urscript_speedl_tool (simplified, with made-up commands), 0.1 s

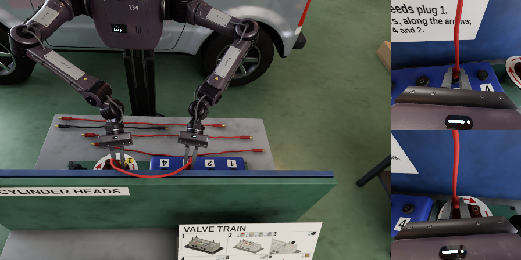R -202 836 475, 18 58 -80, -98 0 -22, 15. L 47 843 501, -13 57 -81, -99 0 16, 15. Base. Camera 1001, 7 78 62, 100 -8 0

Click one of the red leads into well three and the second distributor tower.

right: speedl(in_tool([-0.016, -0.002, 0.009, 0.00, 0.00, 0.00]), a=5)
right: rq_move(255)
left: speedl(in_tool([-0.013, 0.000, 0.004, 0.00, 0.00, 0.00]), a=5)
left: rq_move(255)
set_base([0.000, 0.000, 0.00])
